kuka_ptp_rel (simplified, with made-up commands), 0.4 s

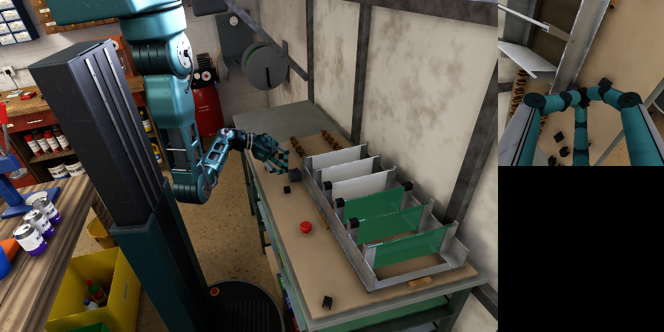R joints -75 -13 110 -72 -73 -101, 326 231 129, 57 6 -82, -81 -7 -58, 14, tips 0 -10 148, 16 9 152, -15 9 151. Torso joints 829. Base. Camera 307 -666 766, -10 82 -57, 99 3 -14

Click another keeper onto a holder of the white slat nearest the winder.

PTP_REL {A1 12.72, A2 6.19, A3 3.40, A4 9.76, A5 12.69, A6 -16.61}
GRIP(0.0)
